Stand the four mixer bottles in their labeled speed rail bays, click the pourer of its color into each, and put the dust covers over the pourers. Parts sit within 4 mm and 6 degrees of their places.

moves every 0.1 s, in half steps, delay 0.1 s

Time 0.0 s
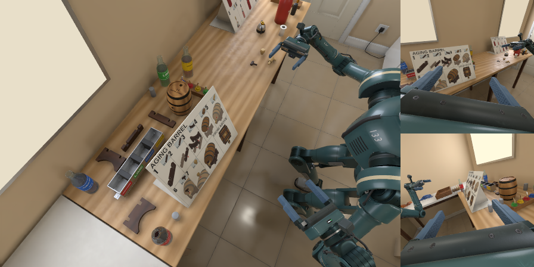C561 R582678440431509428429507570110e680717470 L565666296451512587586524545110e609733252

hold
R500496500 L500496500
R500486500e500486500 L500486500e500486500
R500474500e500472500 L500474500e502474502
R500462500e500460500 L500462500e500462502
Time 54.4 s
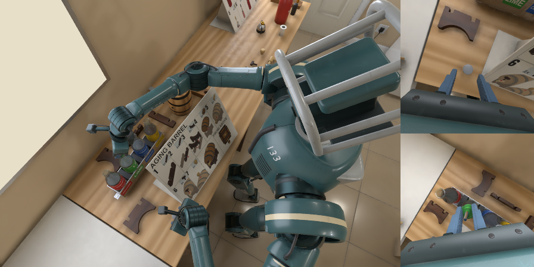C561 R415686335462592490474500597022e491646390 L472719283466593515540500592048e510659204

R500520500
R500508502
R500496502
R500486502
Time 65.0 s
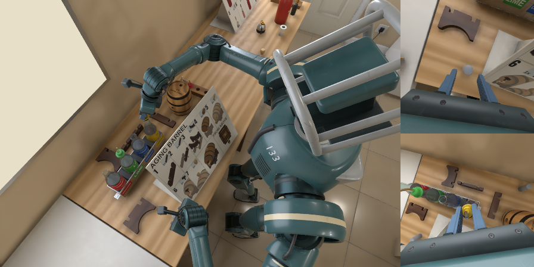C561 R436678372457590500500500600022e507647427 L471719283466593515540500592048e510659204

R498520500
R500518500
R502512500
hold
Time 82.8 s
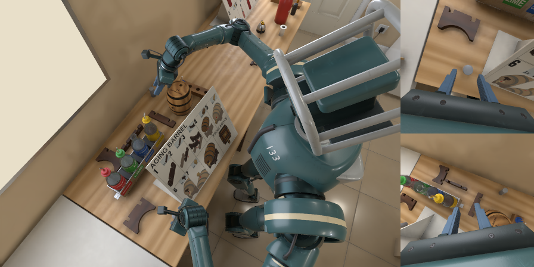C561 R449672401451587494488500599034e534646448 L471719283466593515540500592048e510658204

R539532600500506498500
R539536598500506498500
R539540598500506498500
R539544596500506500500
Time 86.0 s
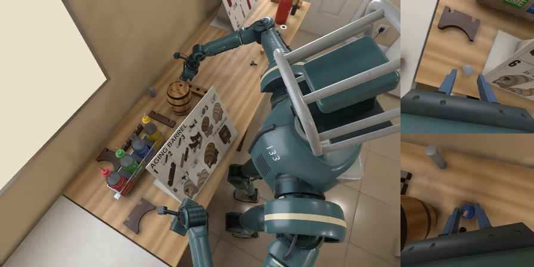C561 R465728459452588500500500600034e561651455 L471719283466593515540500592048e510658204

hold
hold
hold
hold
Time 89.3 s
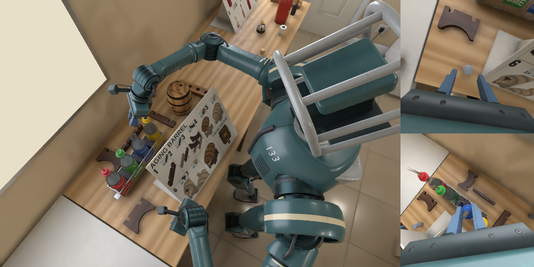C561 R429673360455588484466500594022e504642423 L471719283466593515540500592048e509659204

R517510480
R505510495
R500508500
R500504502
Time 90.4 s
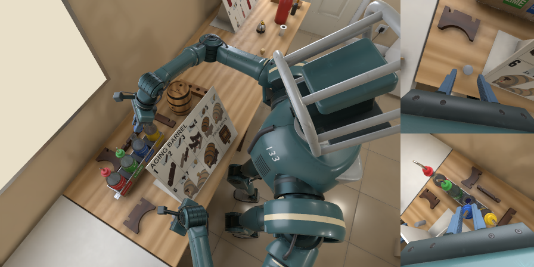C561 R432675357455588484466500594022e503643422 L471719283466593515540500592048e510659204

R462514485
R467514487
R481518493
R492520497
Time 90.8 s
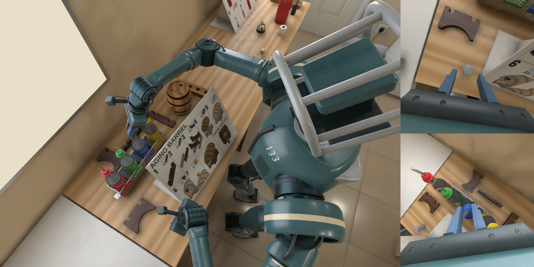C561 R425677354455588484466500594022e500644417 L471719283466593515540500592048e510659204

R500522500
R500518500
R500512500
R500504500
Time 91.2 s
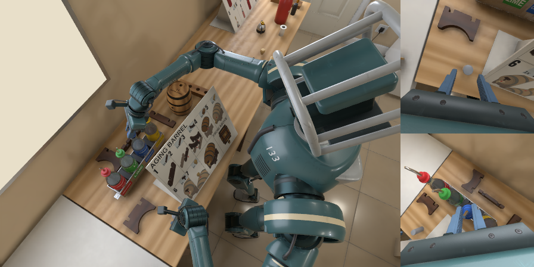C561 R424682354455588484466500594022e500646417 L471719283466593515540500592048e509659204

hold
hold
R500508500
R500518500
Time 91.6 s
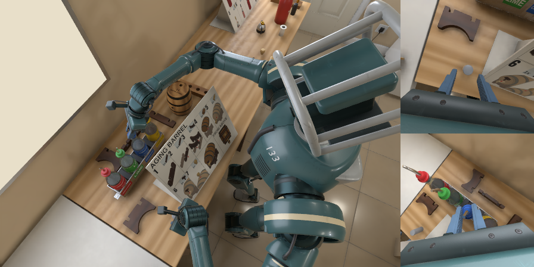C561 R424682354455588484466500594022e500646417 L471719283466593515540500592048e510659204

R500524500
R500524500
R502524500
R500532500500500498500
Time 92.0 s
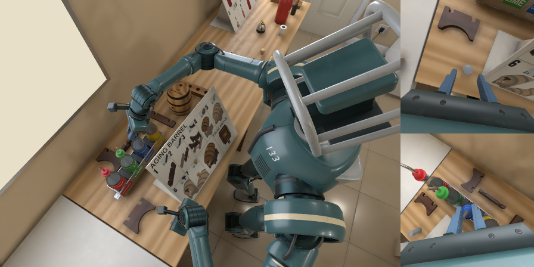C561 R424685354455588484466500594022e500648417 L471719283466593515540500592048e509659204

R500534500
R500530500
R500520500
R502508500
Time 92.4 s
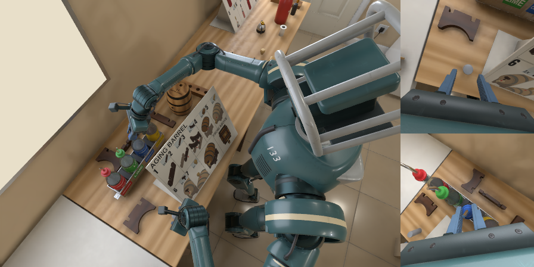C561 R424685354454587483466500594022e500648417 L472719283466593515540500592048e510659204

R502496500
R502486500
R500484500
hold
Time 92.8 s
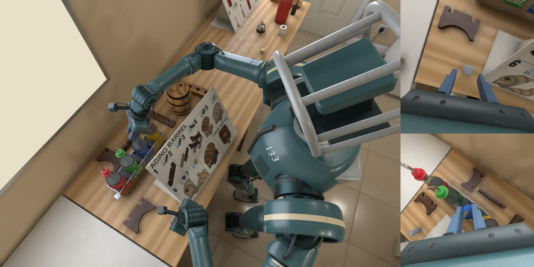C561 R425685354456588484466500594022e500648417 L471719283466593515540500592048e509659204

hold
hold
L496512501
R502496500 L491526505
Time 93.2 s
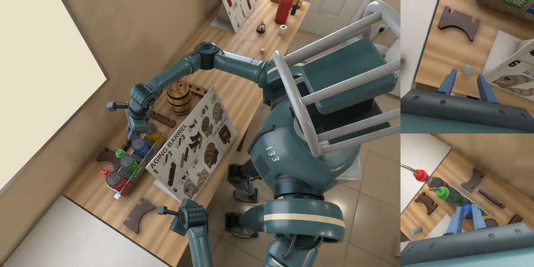C561 R424684354456588484466500594022e500647417 L471719283466593515540500592048e510659204

L489538509500500498500
L489544509
L489536507
L491528505
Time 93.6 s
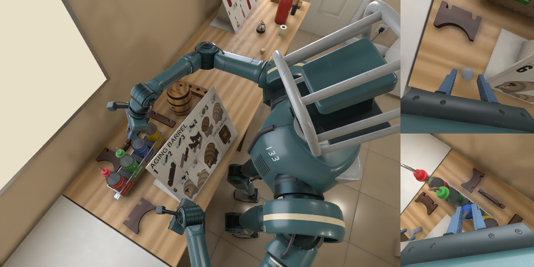C561 R425684354456588484466500594021e500647417 L469726284467593515540499592048e508662206

R502504500 L494520503
R502510500 L495518503
R500510500
R500500500 L498504502
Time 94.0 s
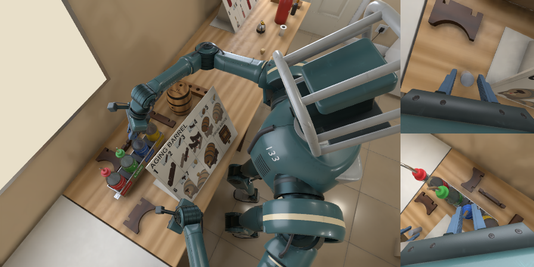C561 R425685354456588484466500594021e500648417 L467731285467593515540499592048e507665207

hold
R500500500500500500517 L500500500502500500460
L500500498500500500460e501492496
L500500500500500500460
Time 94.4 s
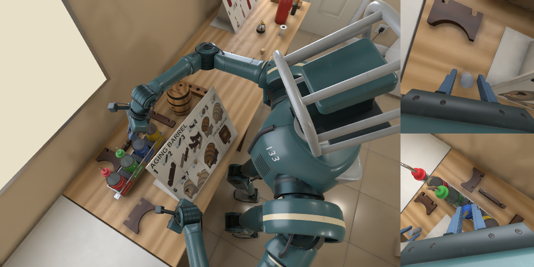C561 R425685354455588484466500594021e500648417 L467732285467593516540499592047e507665208

L500500502500500500462
hold
hold
hold
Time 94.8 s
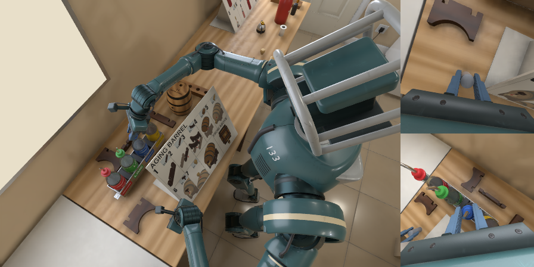C561 R425685354455588484466500594030e500648417 L467732285467593516540499592028e507664208

hold
R502498500 L500498500
R510482503 L498484498
R519462507 L492464499
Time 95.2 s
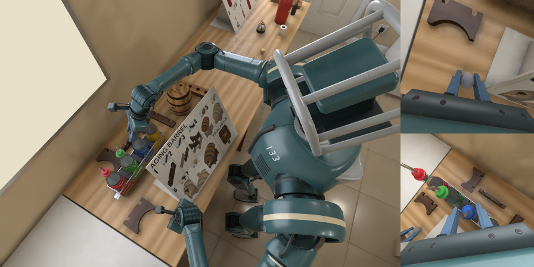C561 R425685354456588484466500594038e500648417 L467732285467593516540499592028e507664208

R529440512 L478444499
R540430518500498500510 L460430501500498500500
R554432532500494500500 L443422502500496500500
R568446548500488500500 L438420510500496500500
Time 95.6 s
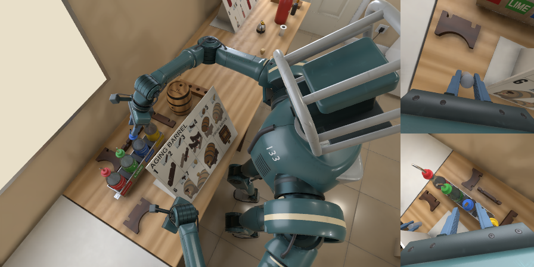C561 R430674356455588483465500594039e503643421 L463721285467593516540499592028e506660207

R576468565500484500500 L435418515e462466527
R579490575500484500500 L436418524500498502500
R578506581500486500500 L438420528500496502500
R575514583498486500500 L439424534500496500500
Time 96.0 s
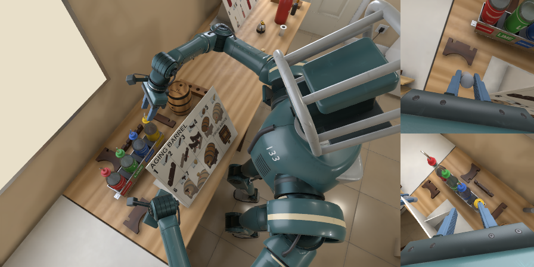C561 R445666368456587479457500590048e515641435 L449704288466593515538499593028e498654212

R573522585498486498500 L440424538500496500500
R571526584500486498500 L442426543
R569530584500486500500 L441428544500496502500
R567532584500486500500 L439428546
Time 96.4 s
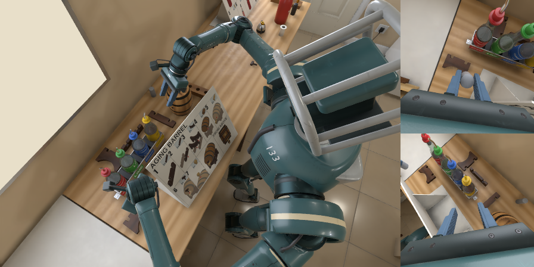C561 R461670386458587475448500585048e536644449 L436689296466593514535499594028e489648223

R567538584500486500500 L439428548500496502500
R566540580498486500500 L439430548
R568544576498486500500 L439432546500498500500
R569550568500484500500 L445440545500498500500
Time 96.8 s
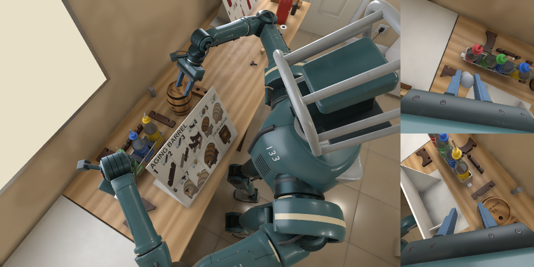C561 R475678403460587470440500580048e562643456 L423674305465593513533499594028e481641238

R575558559500482500500 L459454537
R578564549498480500500 L472468526
R581568531498480502500e577476482 L484486512
R583574515500480502500e569480481 L494500503
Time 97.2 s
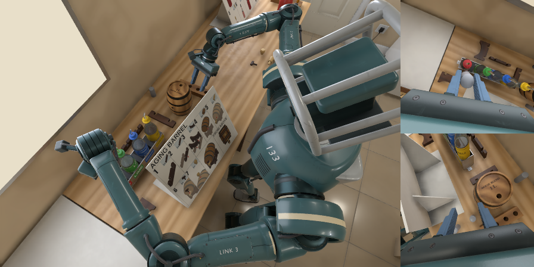C561 R490690416464586465430500572048e583637454 L414663313465593513532499595028e478634251

R583574501500482502500 L498508500
R582574493500482500500
R578574492500486500500 L500504500
R574572494500488500500
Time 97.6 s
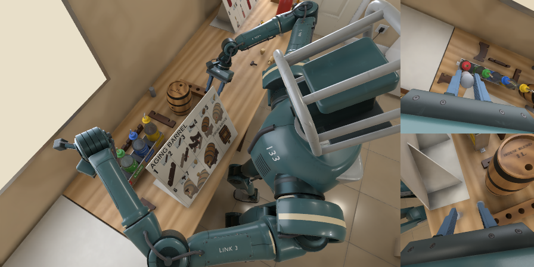C561 R508705417468586460421499562048e595632450 L413664314465593513532499595028e478634252

R557556500
R538538501
R520520501
hold
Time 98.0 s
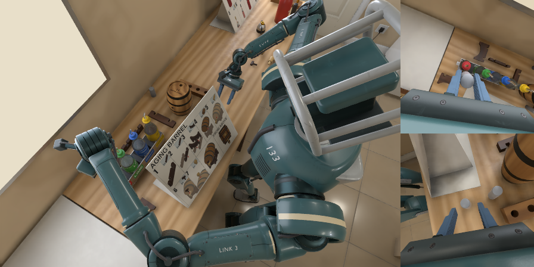C561 R520718417470586458418499557048e599629448 L413664314465593513532499595028e478634252

hold
hold
L483504506
L468506512
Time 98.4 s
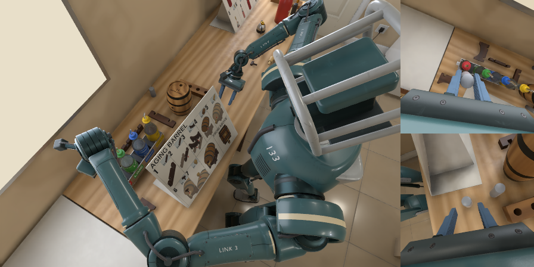C561 R521719417470586459418499557048e599629448 L412664314465593513532499595028e478634252

L464508513
L470510512
L483516508
L494522503
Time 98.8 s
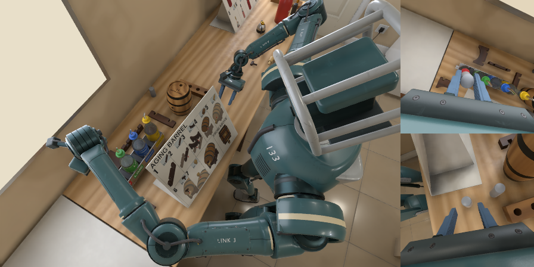C561 R521719417470586459418499557048e599629448 L406666316465593513532499595028e477634259

L498532500
L498542498
L500542500
L500538500
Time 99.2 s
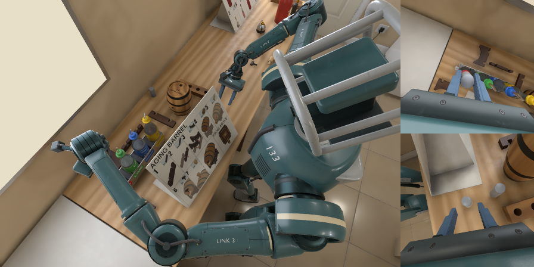C561 R521719417470586459418499557048e599629448 L405673316464593513532499595028e477637259

L500528500
L500522500
L500520500
L500518500
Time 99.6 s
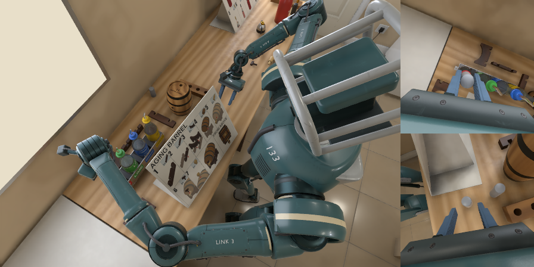C561 R521719417470586459418499557048e599629448 L405679316464593513532499595028e477640258

L500512500
hold
hold
R495512493498500500500
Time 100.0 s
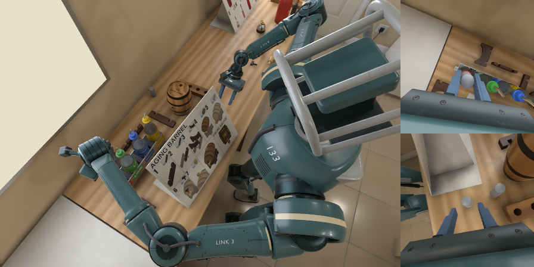C561 R521719417470586459418499557048e599629448 L405681316464592513532499595028e477641258

R492526487
R488538482
R487540480
R488534482
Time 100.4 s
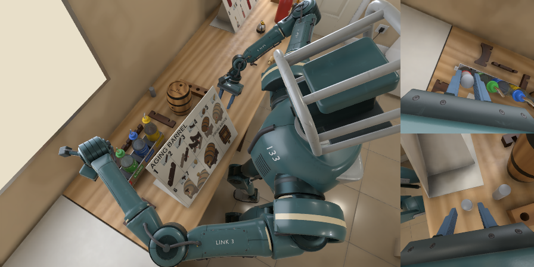C561 R519724414470586458418500557048e595631451 L405681316464592513532499595028e477641257

R492526487
R493520489
R495518491
R497510495
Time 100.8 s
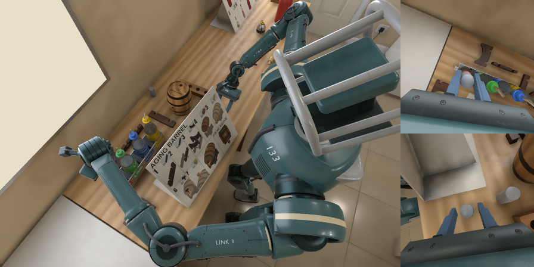C561 R517730411470586458418500557048e589634453 L405681316464592513532499595028e477641257

R498504500
hold
R498500500498500500460 L500504500500500500517
R500500500498500500460
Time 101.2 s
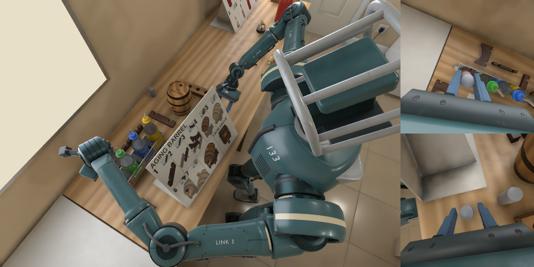C561 R517731411470586458418500557048e587635453 L405681316464592513532499595029e477641257

R500500500500500500460
R500498500502500500463
hold
R500500500
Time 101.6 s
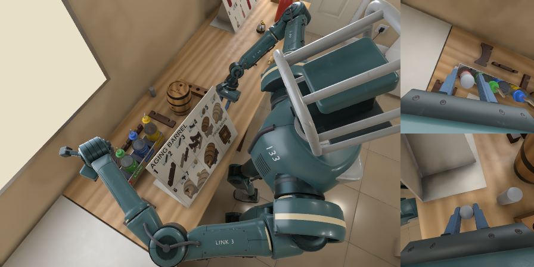C561 R517731411470586458418500557028e587635453 L405681316464592513532499595045e477642257

R500498500 L500498498
R500482502 L506484497
R497460504500502500500e532494490 L513466496
R490434511500508500500e540484485 L519444493
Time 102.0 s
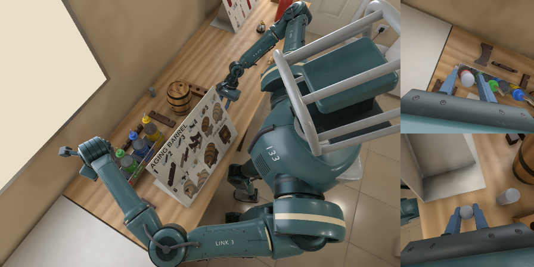C561 R516728411470586458418500557027e588634453 L406679316464593513532499595045e477641257

R479416519500512500500e543482484 L524430485500498500500
R468406526500514500500e536488485 L518430460500492502500
R456404526500516500500e521498491 L505442432500484502500
R445404521500518500500 L492458410499480504500
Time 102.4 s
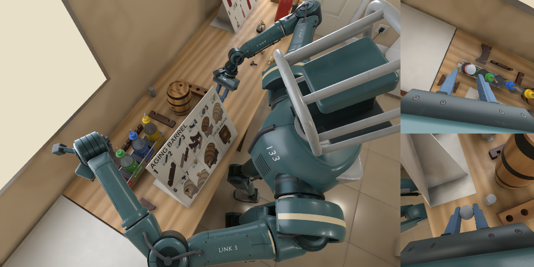C561 R512710415466586461424499565027e597632450 L410666310463592511528500596045e478635252

R436408513500518500500 L483476403499482504500
R427414500500518500500 L479490404499482504500
R423420485500518500500 L478496412499484504500
R422430467500518500500 L481500433500490502500
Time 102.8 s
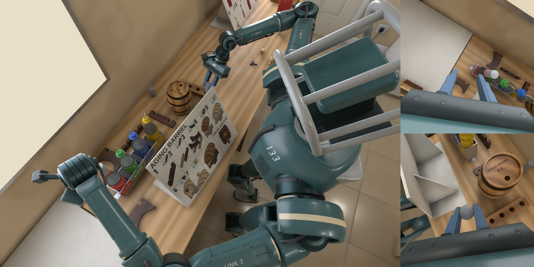C561 R498691417462586465433500574027e593633451 L407661290459591506515500599045e481633241

R421438455500516500500 L486502456500496500500
R423446443500516502500 L493502479500498500500
R424452433500516502500
R427458425500516502500
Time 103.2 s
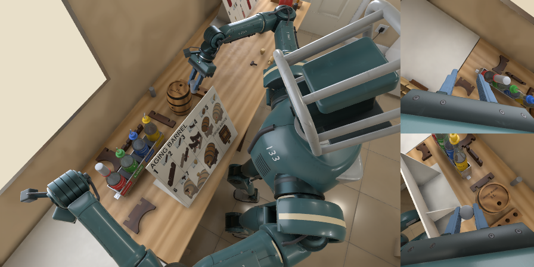C561 R482678407458586470442500581027e575639456 L404661282458591505512500599045e482634236

R430464422500516500500 L500500500
R431468416500514500500e370514478
R433472414500514500500
R435474412500514502500
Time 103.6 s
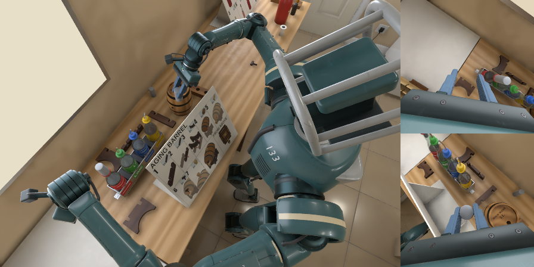C561 R467671390455586475451500587027e548645454 L404661282458591504512500599045e482634236

R437476413500514502500
R437478413500514500500
R435478412500514500500
R433480412500512502500 L500500500
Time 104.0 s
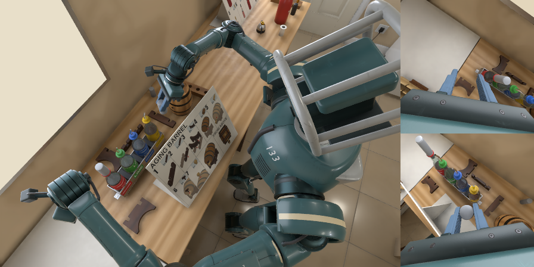C561 R454666371453586479460500592027e523644442 L404661282458591504512500599045e482634236

R433482414500512502500
R431484416500514502500
R427484415500514502500
R428488420500510500500
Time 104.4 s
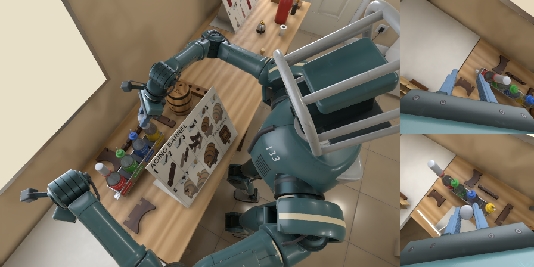C561 R439662353451586484469500595027e505641425 L404661282458591504512500599045e482634236

R431492428500508500500
R445496444
R461498462
R478502483
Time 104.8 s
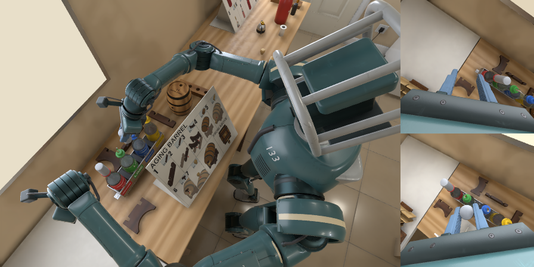C561 R427660339451586487474500597027e495637406 L404661282458591505512500599045e482634236

R491506495
R498508500
R502506502
hold
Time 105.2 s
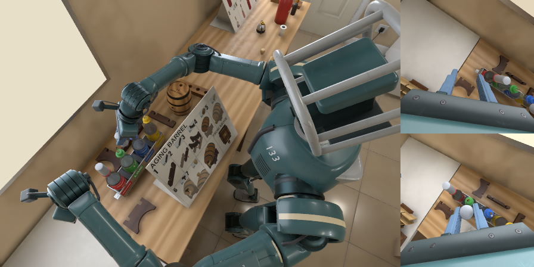C561 R425661337450586487474500597027e494637403 L404661282458591505512500599045e482634236

hold
R500500500
hold
R496500497
R483502494
R467506491
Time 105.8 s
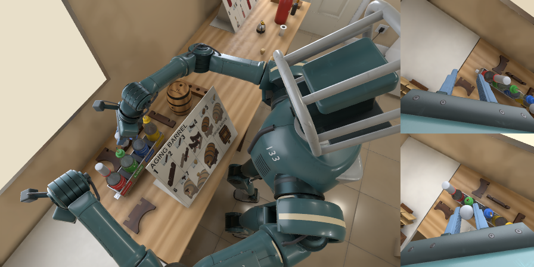C561 R425662338450586487474500597027e494638403 L404661282458591505512500599045e482634236

R457508490
R457510488
R473514492
R490522497
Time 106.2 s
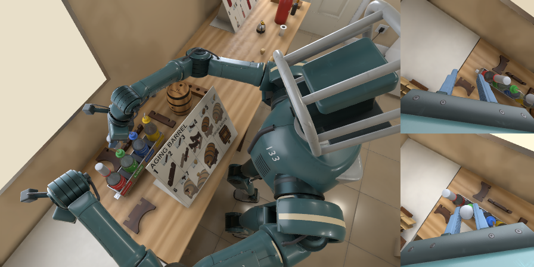C561 R417663336451586487474500597027e492637397 L404661282458591504512500599045e482634236

R500532502
R500540502
R500542500498500500500
R500540498
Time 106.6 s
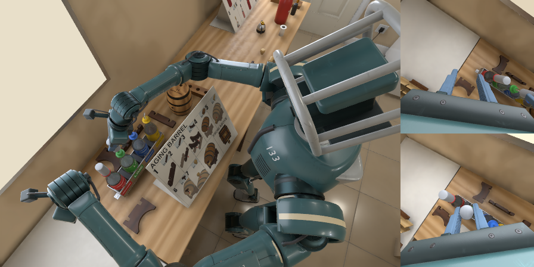C561 R415669335450586487474500597027e492641397 L404661282458591505512500599045e482634236

R500532500
R500526500
R502522500
R502520500
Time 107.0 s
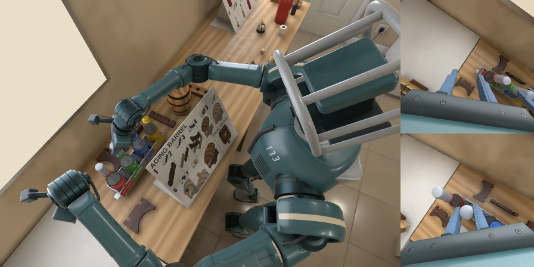C561 R415676335450586486474500597027e492644398 L404661282458591505512500599045e482634236

R500512500
hold
hold
hold
